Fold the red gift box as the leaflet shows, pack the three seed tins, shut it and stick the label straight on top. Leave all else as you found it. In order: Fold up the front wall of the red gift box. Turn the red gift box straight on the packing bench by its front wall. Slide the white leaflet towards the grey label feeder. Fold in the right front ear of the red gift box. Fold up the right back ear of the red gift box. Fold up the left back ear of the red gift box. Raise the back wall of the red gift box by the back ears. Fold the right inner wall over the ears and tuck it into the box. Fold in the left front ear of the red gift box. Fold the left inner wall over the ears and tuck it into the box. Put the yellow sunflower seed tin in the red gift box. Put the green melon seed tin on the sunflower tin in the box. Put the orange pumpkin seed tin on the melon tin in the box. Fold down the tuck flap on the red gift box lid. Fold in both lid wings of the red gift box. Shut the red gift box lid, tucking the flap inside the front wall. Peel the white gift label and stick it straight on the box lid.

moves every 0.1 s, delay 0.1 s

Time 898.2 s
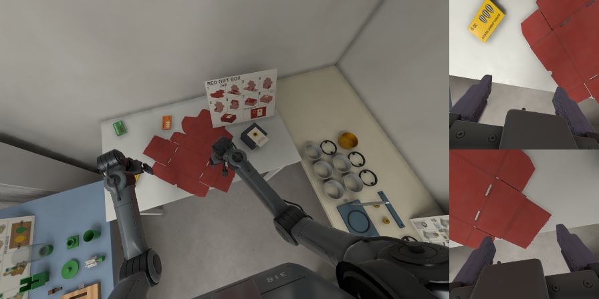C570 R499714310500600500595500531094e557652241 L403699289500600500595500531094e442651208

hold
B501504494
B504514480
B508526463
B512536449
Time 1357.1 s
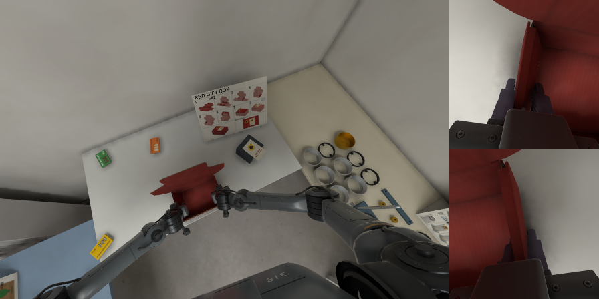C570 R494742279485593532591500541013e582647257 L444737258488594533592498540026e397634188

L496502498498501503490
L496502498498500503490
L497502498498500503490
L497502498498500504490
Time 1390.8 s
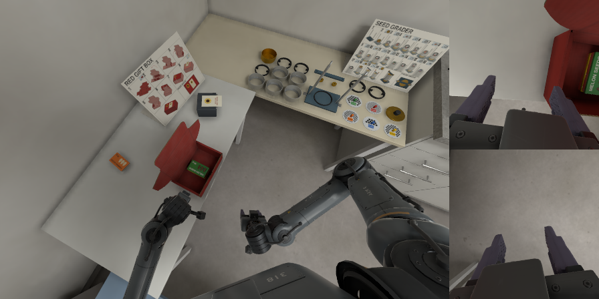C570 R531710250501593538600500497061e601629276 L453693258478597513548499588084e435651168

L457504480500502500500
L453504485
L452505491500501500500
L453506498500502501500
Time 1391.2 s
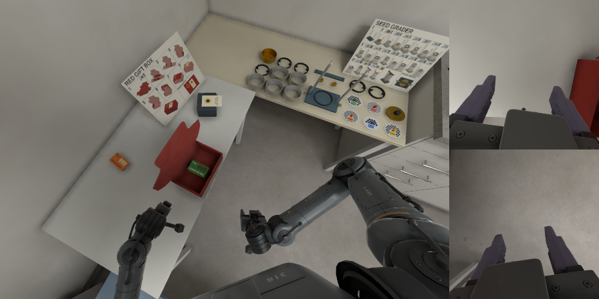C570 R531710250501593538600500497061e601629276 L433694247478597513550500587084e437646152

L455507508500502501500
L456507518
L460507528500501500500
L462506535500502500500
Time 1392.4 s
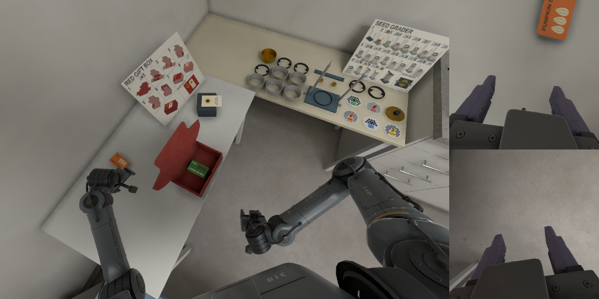C570 R531710250501593538600500497061e601629276 L382703285479597514557500582084e432652194

L469505542501502500500
L469505542
L469505542500502500500
L470504539
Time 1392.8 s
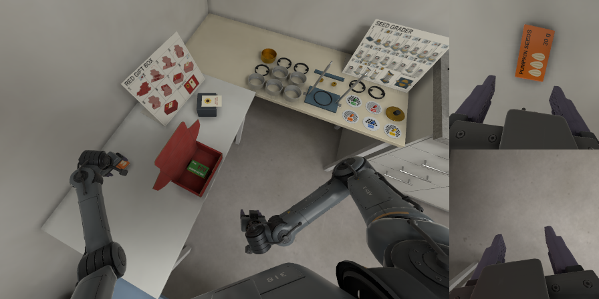C570 R531710250501593538600500497061e601629276 L368706304480597515558500581084e418642213

L482502524501501501500
L495501507
hold
hold
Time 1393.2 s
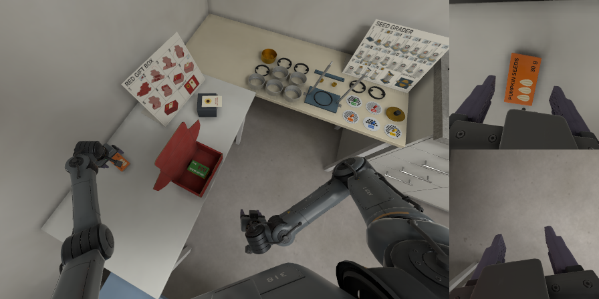C570 R530710250501593538600500497061e601629276 L361706312479597515559500580084e412633226

L500499502
hold
L501510500
L500526499
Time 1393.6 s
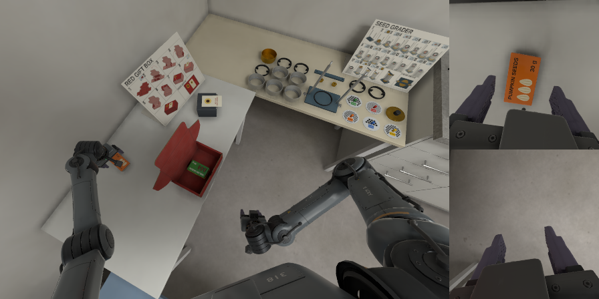C570 R531710250501593538600500497061e601629276 L361707312479597516560500580084e412633225

L500532500
L500528500
L499518500500499500500
hold
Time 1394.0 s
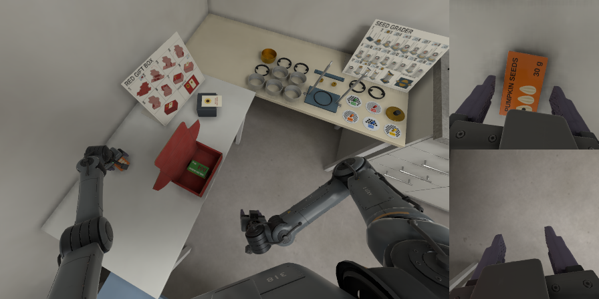C570 R531710250501593538600500497061e601629276 L362719312480597515560500580084e412629231

L499501500
hold
L501500500500500500460
L501500500500500500460
L500500500500500500460
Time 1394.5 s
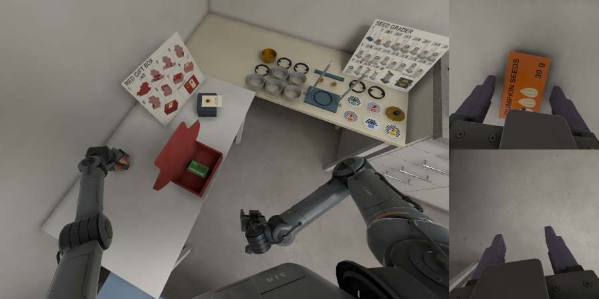C570 R531710250501593538600500497061e601629276 L361720312479597515559500581084e412628233

hold
L500500500500500500460
L500500500500500500460
L500500500500500500490
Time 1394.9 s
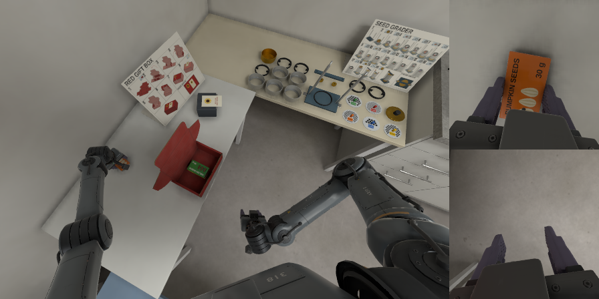C570 R531710250501593538600500497061e601629276 L361720312479597515559500581057e412628232

L500500500500500500490
L500488500500500500490
L500468501
L499465499
L499481499
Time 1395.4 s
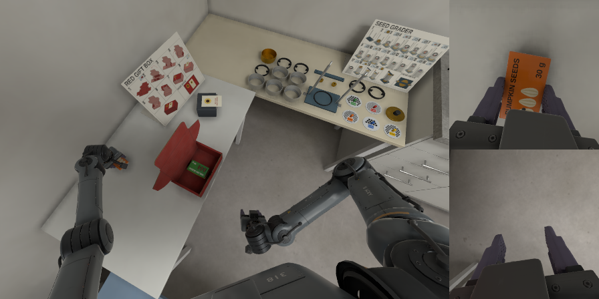C570 R531710250501593538600500497061e601629276 L362714312479597515559500581057e412631228

hold
hold
hold
hold
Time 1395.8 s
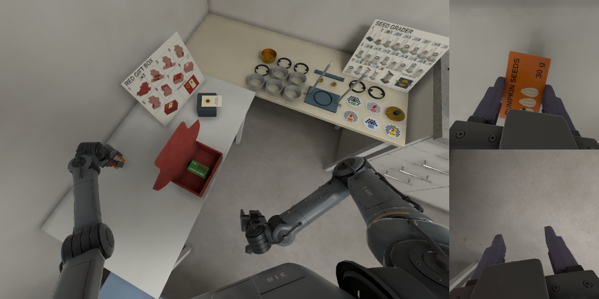C570 R531710250501593538600500497061e601629276 L361709312479597515559500581057e412632226

hold
L515497483e504518475
L529493465500499500500
L535495454
L534494455500498499500
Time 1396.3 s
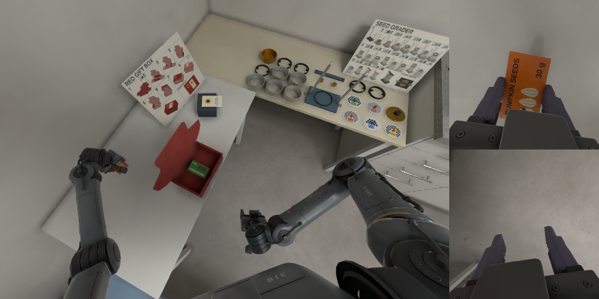C570 R531710250501593538600500497061e601629276 L369707302479597515558500581057e415639216

L532492458500498500500
L532492457499498500500
L533494456499498500500
L533494457
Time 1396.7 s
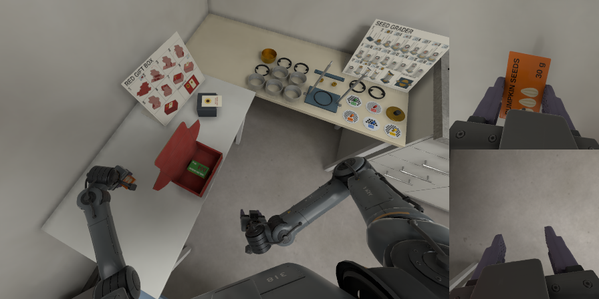C570 R531710250501593538600500497061e601629276 L384703284479597515556500583057e428650196

L533493457499498500500
L534493457
L535493458500498499500
L536493459
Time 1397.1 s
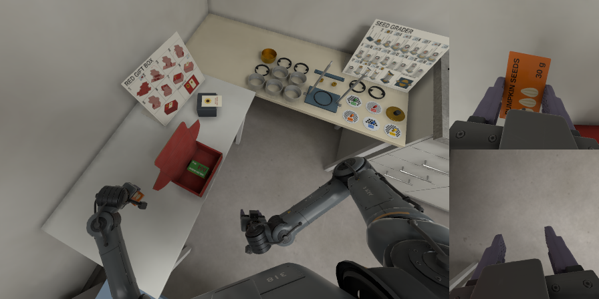C570 R531710250501593538600500497061e601629276 L399700265478597514554500584057e442654178

L538493462500498500500
L539493465499498500500
L540493472
L543493482500498499500e487488474
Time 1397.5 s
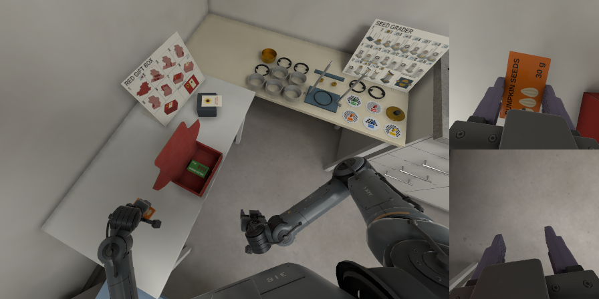C570 R531710250501593538600500497061e601629276 L416697249478597513552500586057e448650158

L547493494e477492489
L549494503500499500500e475498505
L550495510500498500500e480505519
L549495516500498499500e490509529
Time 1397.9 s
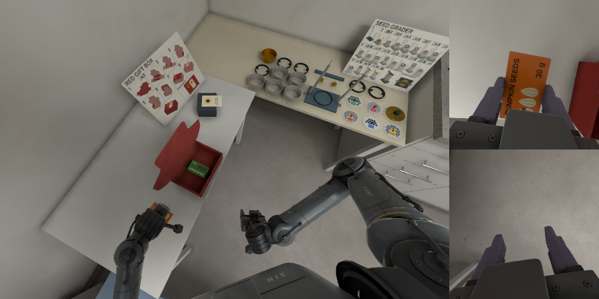C570 R531710250501593538600500497061e601629276 L436694248477596513550500587057e438646152

L544496523
L538497530500499499500
L530499538500498500500
L523500545
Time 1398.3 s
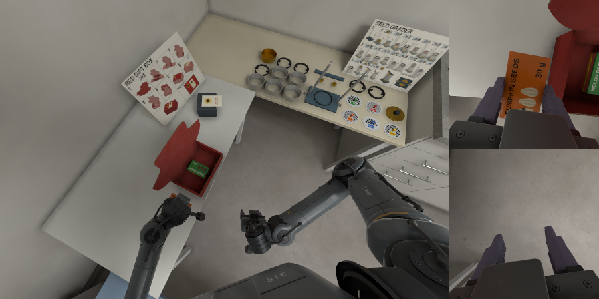C570 R531710250501593538600500497061e601629276 L453693257477597513548500588057e436651167

L518500549500499500500
L515500551
L514500552500499500500
L514501551
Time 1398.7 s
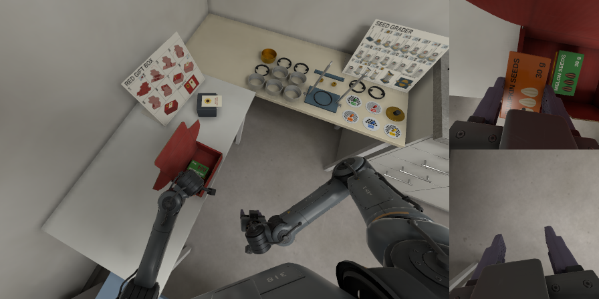C570 R531710250501593538600500497061e601629276 L462693280477597511546501589057e442654190

L514505548501499499500
L512511542
L508524527
L503536512
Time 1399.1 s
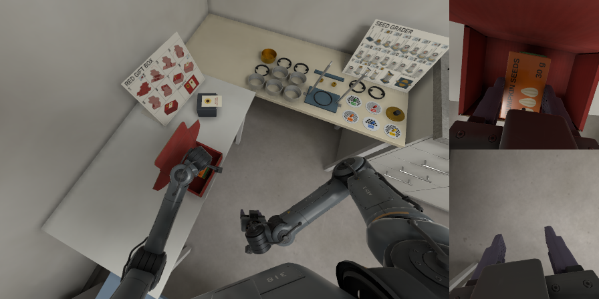C570 R531710250501593538600500497061e601629276 L468697300477597511545500590057e445651211

L500536501500500500500
L499527499500500500515
L499514499
L499504500
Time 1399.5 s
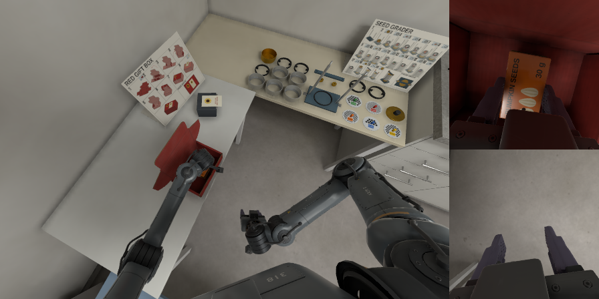C570 R531710250501593538600500497061e601629276 L468710302477597511544501590057e443649215

L500501499
hold
hold
hold
R500500501 L500479500
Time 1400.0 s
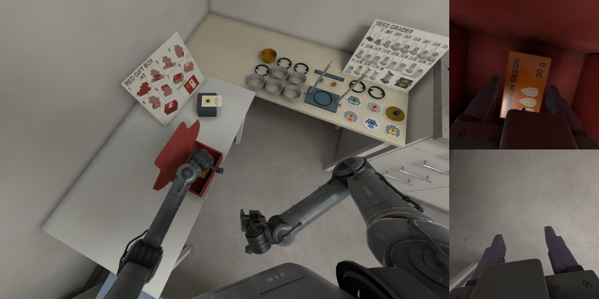C570 R531710250501593538600500497061e601629276 L468710302477597511545500590072e442649215

R499499504500500500497 L499459498500500500497
R495497514 L498461493
R491494525 L496475486
R487492536500500500497 L495487480e503506482
